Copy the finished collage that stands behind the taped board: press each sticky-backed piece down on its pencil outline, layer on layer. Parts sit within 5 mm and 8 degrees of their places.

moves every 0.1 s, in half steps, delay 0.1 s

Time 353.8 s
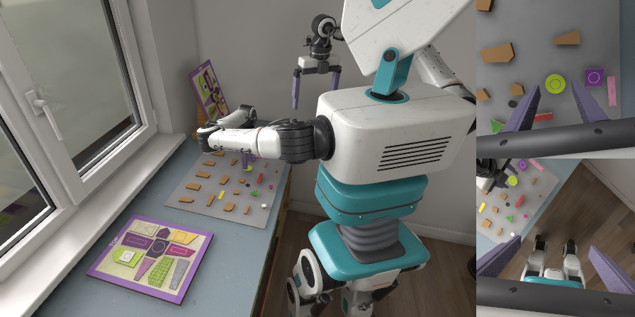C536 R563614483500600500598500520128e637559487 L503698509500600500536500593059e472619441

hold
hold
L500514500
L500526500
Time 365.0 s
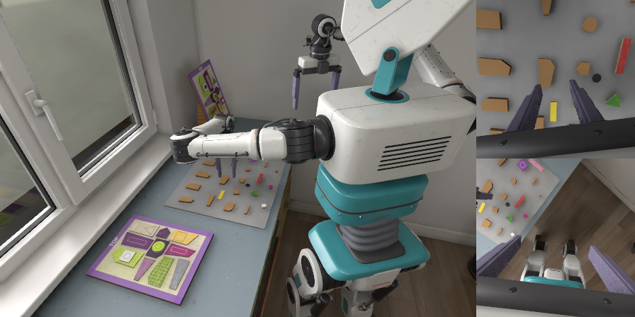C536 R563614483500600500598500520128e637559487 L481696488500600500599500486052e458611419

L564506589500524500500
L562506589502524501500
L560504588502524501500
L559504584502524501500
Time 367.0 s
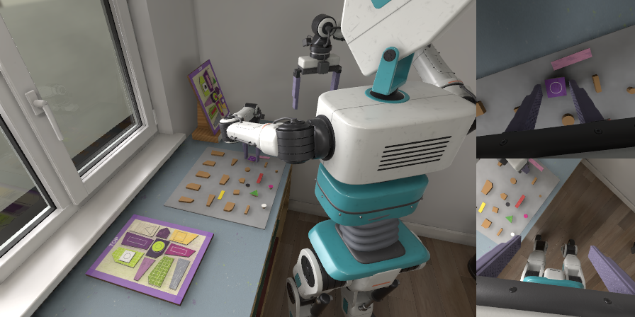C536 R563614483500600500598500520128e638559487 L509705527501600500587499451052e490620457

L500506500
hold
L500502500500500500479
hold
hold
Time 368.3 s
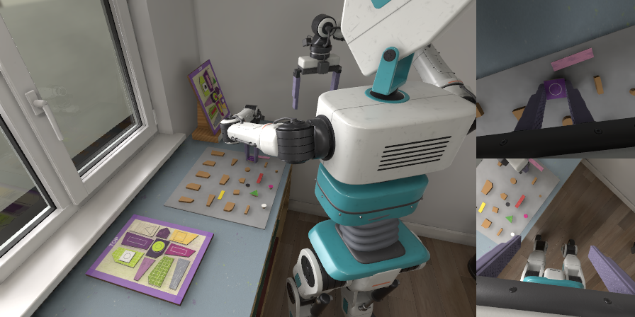C536 R563614483500600500598500520128e638559487 L509707527501600500587500451035e490621457

L500460500
L500466500
L499482498
L492480485
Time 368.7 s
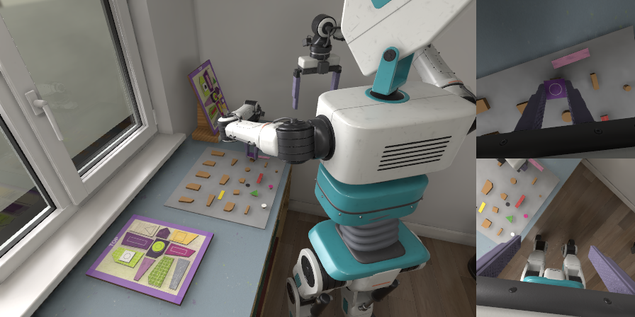C536 R563614483500600500598500520128e638559487 L509701527500600500587500451035e488618456

L482472470500498500500
L466470446500496500500
L453472426498496499500
L448474414498496499500
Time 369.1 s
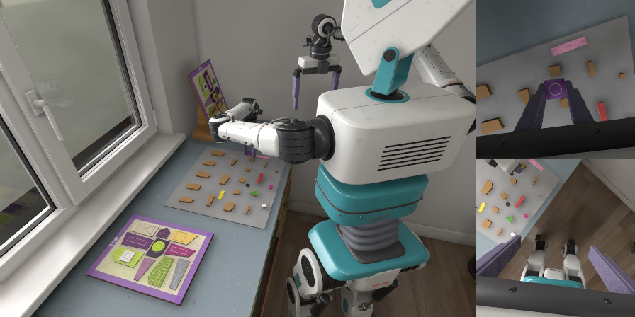C536 R563614483500600500598500520128e638559487 L504696520500600501588500453035e479616450

L447478410498496499500
L445480409498496499500
L445482409498496499500
L446486407498494499500
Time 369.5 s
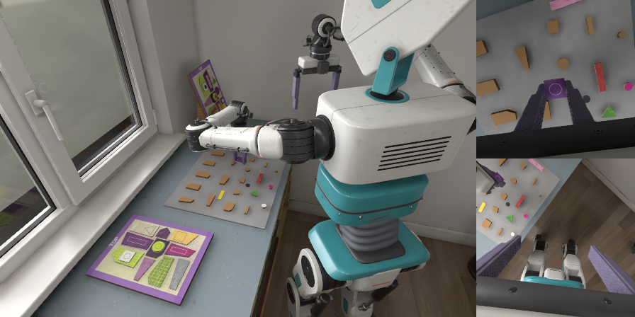C536 R563614483500600500598500520128e638559487 L494691504500600501589501455035e464612432

L445488409
L445490409498496499500
L445494409498496499500
L445498409498496499500
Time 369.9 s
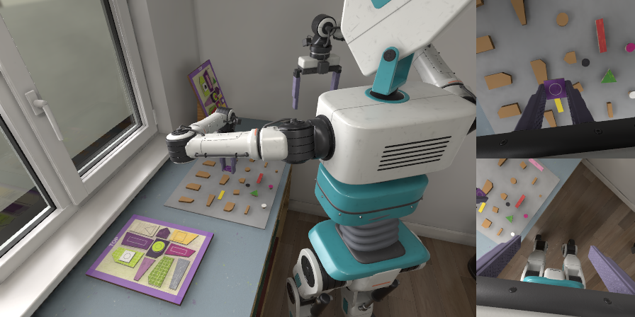C536 R563614483500600500598500520128e638559487 L480687481500600501591501458035e455606410

L445502409498496499500
L445504409498496499500
L445508409498494499500
L445512409
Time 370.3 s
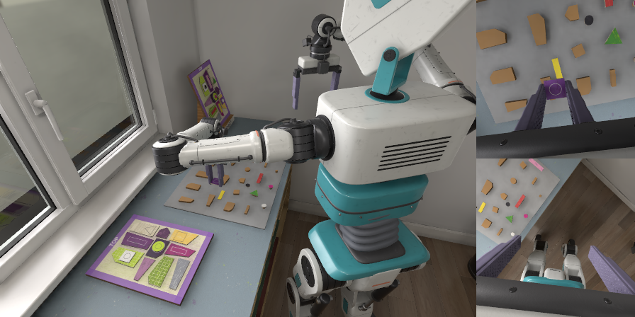C536 R563614483500600500598500520128e638559487 L468687460500600500592500461035e453599389

L445516411500496500500
L447518412500496500500e518470430
L447522412500496500500
L446524413500494500500
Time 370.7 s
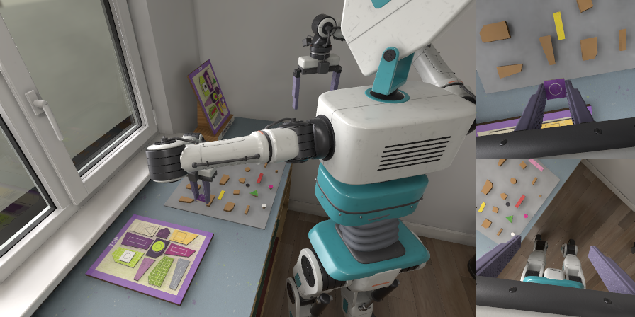C536 R563614483500600500598500520128e638559487 L456691440500600500593500464035e456591372

L447526412
L449524416499496502500
L453522424
L463518441498498499500
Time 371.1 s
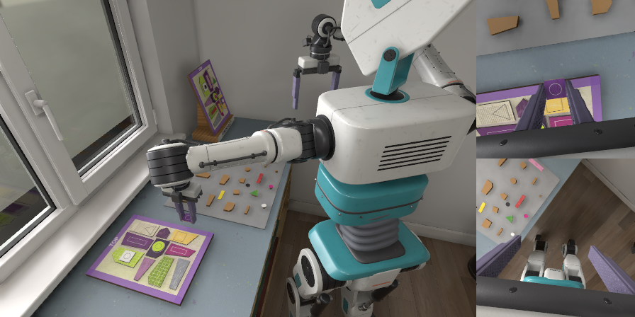C536 R563614483500600500598500520128e638559487 L445695423501600500595500467035e461585362

L474512459498498499500
L487506480
hold
hold
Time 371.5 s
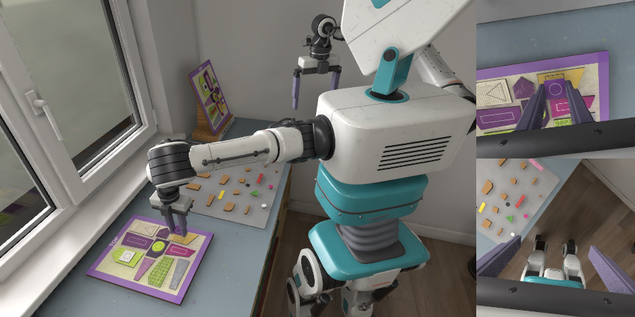C536 R563614483500600500598500520128e638559487 L438699411500600500595500469035e462583359

hold
hold
L501514502e497510503
L501526504
L499524504
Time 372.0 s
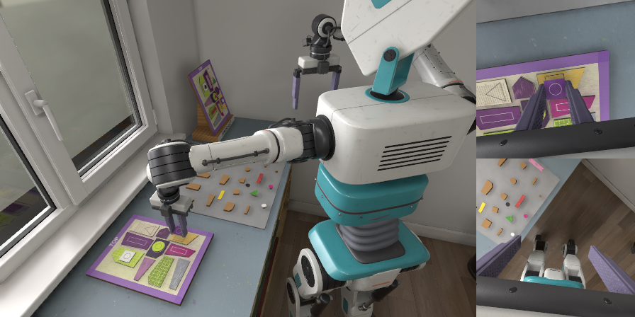C536 R563614483500600500598500520128e637559487 L438700411500600500595500469035e462584360

L500514500
L500508500
L500504500500500500510
L500502500500500500505
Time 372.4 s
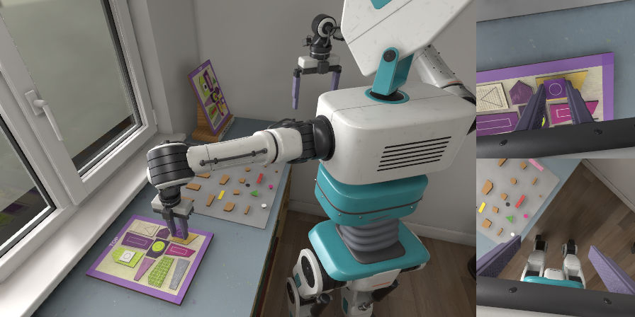C536 R563614483500600500598500520128e637559487 L438704412500600500595500469035e461585362

hold
hold
hold
hold
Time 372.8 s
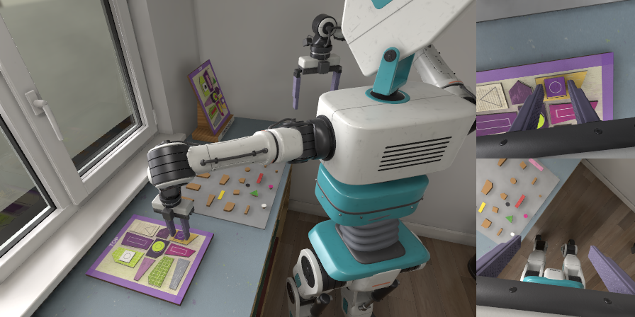C536 R564614483500600500598500520128e638559487 L438704412500600500595500469045e461585362

hold
hold
L500492500
L500484500
L500486500
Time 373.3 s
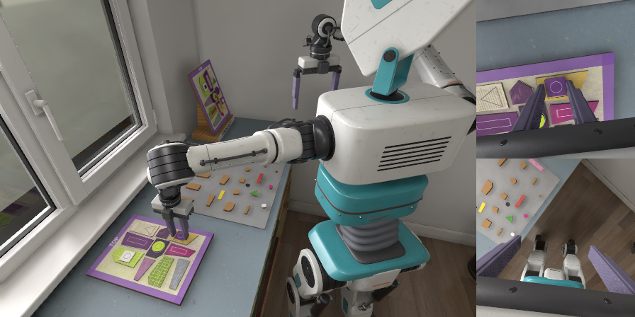C536 R563614483500600500598500520128e637559487 L438703412500600500595500469040e461585361

hold
hold
L498500499500500500460
hold
hold
